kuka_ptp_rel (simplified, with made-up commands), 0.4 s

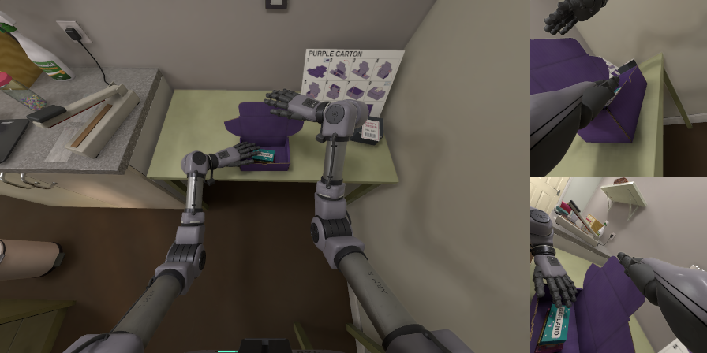R joints 39 -7 93 38 -86 -36, 652 -75 1019, 25 33 -91, 54 73 42, 29, tips 56 104 74, 30 143 97, 5 153 102, -20 145 97, -44 123 85. L joints 24 1 80 57 -75 -59, 589 97 807, 13 -41 -90, -47 78 -42, 30, tips 56 -104 74, 30 -144 97, 5 -153 102, -20 -144 97, -44 -122 86. Torso joints 421. Base. Head 0 66. Camera 220 0 1511, 41 0 -91, 0 -100 0

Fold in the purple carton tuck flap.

R: PTP_REL {A1 0.21, A2 0.00, A3 -0.24, A4 0.00, A5 0.08, A6 -0.03}
R: GRIP(29.1)
L: PTP_REL {A1 1.17, A2 -0.01, A3 -4.61, A4 0.84, A5 1.87, A6 -3.06}
L: GRIP(29.9)
